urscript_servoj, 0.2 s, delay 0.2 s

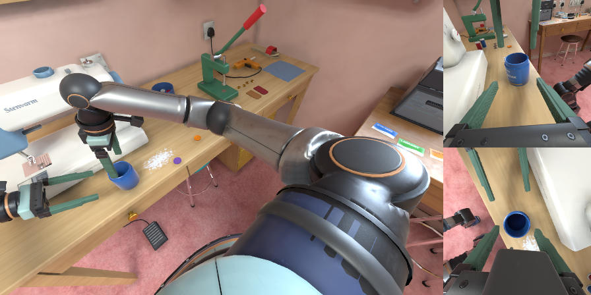R joints 69 12 -58 81 64 -101 -2, 504 -18 874, 10 17 -98, 87 -50 0, 73. L joints 73 28 -100 47 -15 73 -109, 525 73 823, -16 -92 -36, -99 17 -1, 80. Torso joints 269. Camera 95 -52 1283, 45 -43 -78, -69 -72 0
servoj([1.1969, 0.2053, -1.0083, 1.4202, 1.1091, -1.7547, -0.0311]) # right
rq_move(24) # right
servoj([1.2804, 0.4920, -1.7404, 0.8215, -0.2663, 1.2731, -1.8989]) # left
rq_move(0) # left
set_torso([0.269])

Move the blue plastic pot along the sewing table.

servoj([1.2780, 0.4315, -1.1013, 1.5602, 1.2965, -1.7833, -0.1324]) # right
rq_move(106) # right
